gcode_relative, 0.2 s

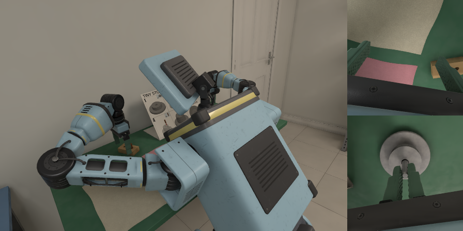R 584 -571 870, -1 -1 -100, 2 -100 1, 11. L 412 274 950, 0 0 -100, 100 -3 0, 110. Base. Camera -320 546 1395, 72 -57 -40, -65 -76 -9

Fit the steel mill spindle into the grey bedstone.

T1 G91 G1 X0.2 Y0.2 Z-11.2 A0.0 B0.0 C0.0 S0.5
